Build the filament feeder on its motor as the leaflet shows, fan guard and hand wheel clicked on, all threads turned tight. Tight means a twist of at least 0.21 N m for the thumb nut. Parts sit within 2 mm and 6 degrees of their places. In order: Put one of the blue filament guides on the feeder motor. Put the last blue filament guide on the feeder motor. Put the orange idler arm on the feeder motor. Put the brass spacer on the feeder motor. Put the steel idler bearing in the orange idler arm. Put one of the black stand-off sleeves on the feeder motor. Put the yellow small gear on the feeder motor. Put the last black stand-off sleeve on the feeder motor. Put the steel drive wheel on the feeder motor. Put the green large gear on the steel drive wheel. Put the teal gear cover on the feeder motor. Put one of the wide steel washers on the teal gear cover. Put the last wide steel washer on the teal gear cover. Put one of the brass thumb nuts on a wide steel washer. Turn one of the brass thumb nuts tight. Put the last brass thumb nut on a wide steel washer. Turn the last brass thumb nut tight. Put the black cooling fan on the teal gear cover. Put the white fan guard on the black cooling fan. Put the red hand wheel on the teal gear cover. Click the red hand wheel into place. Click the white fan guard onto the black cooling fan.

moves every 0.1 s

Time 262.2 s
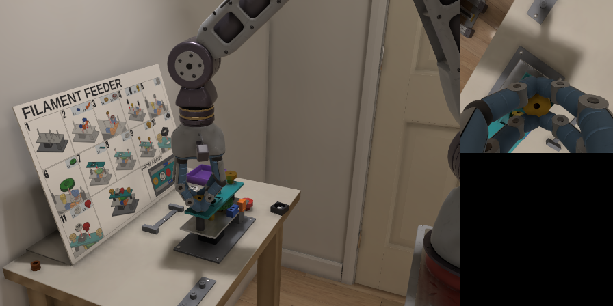C521 R487593434500600500402500482000t520497646i518504646m482505645r482499644e561473420

R499499500500562500500
R499499501500562500500
R500499501500563500500
R500499500500563500500
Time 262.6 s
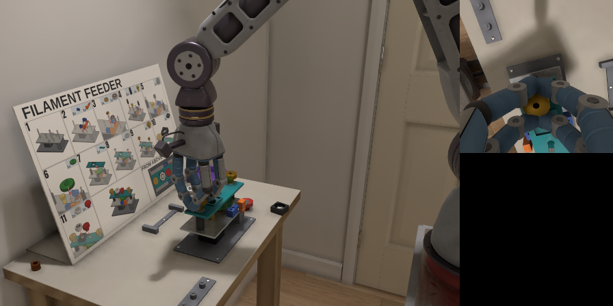C521 R487593434500600500431500572000t520497646i518504646m482504645r482498644e561473420

R500499500500563500500
R500499500500563500500
R500499501500563500500
R500499501500562499500
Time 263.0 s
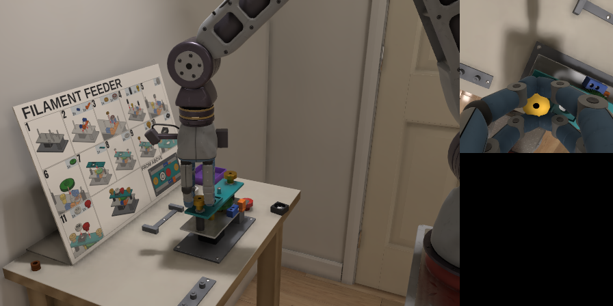C521 R487593434500600500512500599000t520496646i518504646m482504645r482499644e561473420

R499499500500562499500
R499499500500563500500
R500499501500563500500
R500499501500563500500
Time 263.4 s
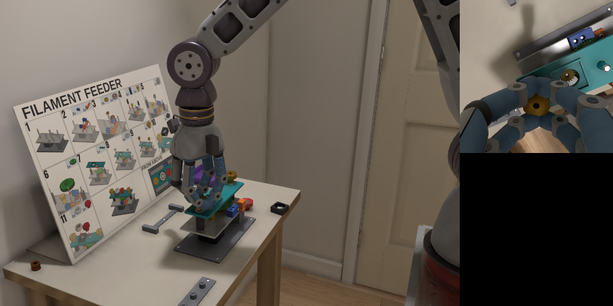C521 R487593434500600500584500554000t520496646i518504646m482504645r482499644e561473420

R500499501500559499500
R500499501500538499500
R500499501500515500500
hold
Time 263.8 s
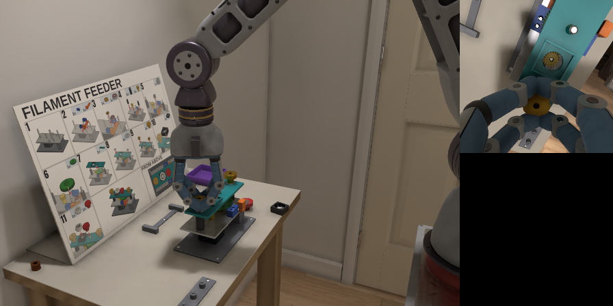C521 R487593434500600499600500501000t520496646i518504646m482505645r482499644e561473420

hold
R500499501500498500500
R500499501500495500500t499510494i500486491m500487492r500510494
R500499501500489500500t499497499i500501498m500501499r500496501
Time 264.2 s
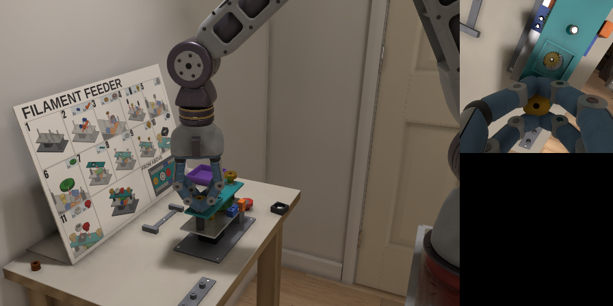C521 R487593434500600500600500502000t520497646i518504646m482504645r482499644e561473420

R500499501500480500500t499487501i500512501m500512502r500486503
R500498501500463500500t499485502i500514502m500514503r500484503
R500499501500447500500t499486501i500514501m500514502r500484502
R500500500500438500500t499496500i500507500m500509501r500491501
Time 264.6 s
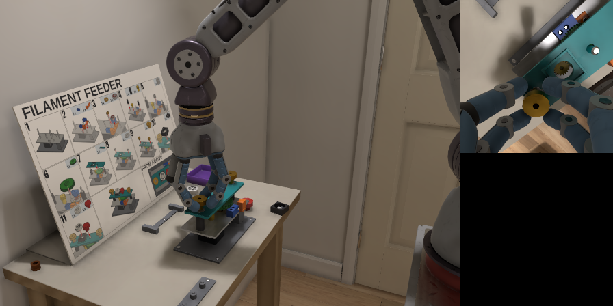C521 R487593434500600500588500548017t519483647i518516647m482516647r482484646e561473420

R500501500500437500500i500502500m500502500r500498500
R500500500500438501500t500502500i500499500m500499500r500502500
R500500500500438501500
R500500500500438500500m500498500
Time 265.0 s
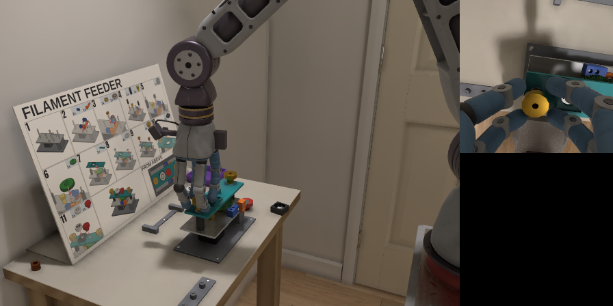C521 R487593434500600500518500598019t518483646i518518646m482518647r482482646e561473420

R500501500500438500500
R500500500500438500500
R501499500500437500500
R500500500500437500500
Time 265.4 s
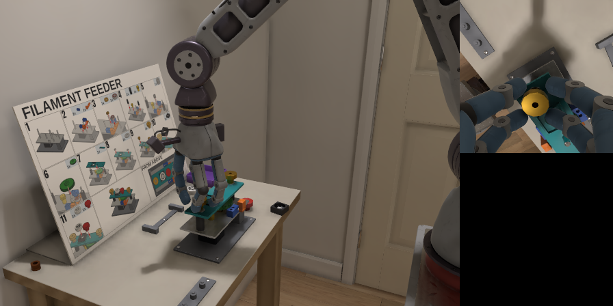C521 R487593434500600501436500577018t518483646i518517646m482517647r482483646e561473420

R500500500499438500500
R500500500499438500500
R500500500500438500500
R500500500500438501500
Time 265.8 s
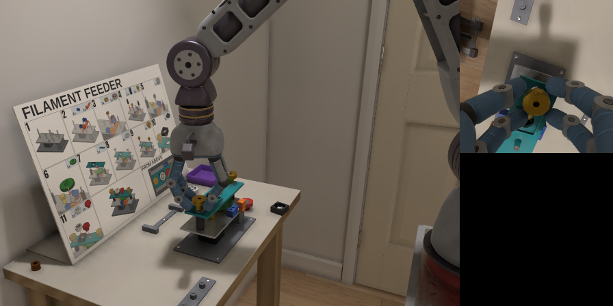C521 R487593434500600500401500510018t518483646i518517646m482517647r482483646e561473420

R500500500500438501500
R500500500500437500500
R500500500500437500500
R500500500500438500500
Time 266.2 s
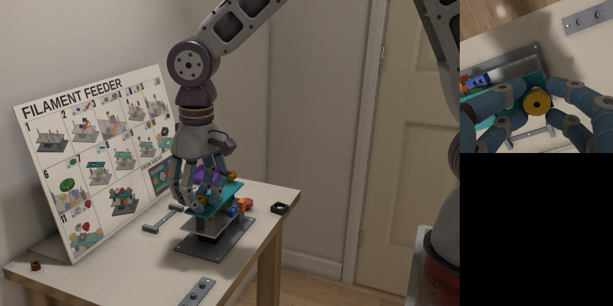C521 R487593434500600500437500422018t518483646i518517646m482517647r482483646e561473420

R500500500500438500500
R500500499500438500500
R500500500500438500500
R500500500500438500500
